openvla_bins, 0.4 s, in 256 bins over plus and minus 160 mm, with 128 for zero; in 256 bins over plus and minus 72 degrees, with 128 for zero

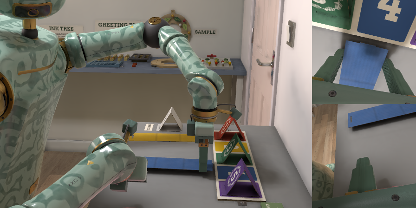R -68 165 977, 6 31 95, 100 3 -8, 0. L 127 155 1154, 0 96 30, -10 29 -95, 68. Base. Camera 1200, 0 -96 -29

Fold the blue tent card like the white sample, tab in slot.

128 128 128 128 128 128 0 130 148 72 128 129 126 148 128 128 128
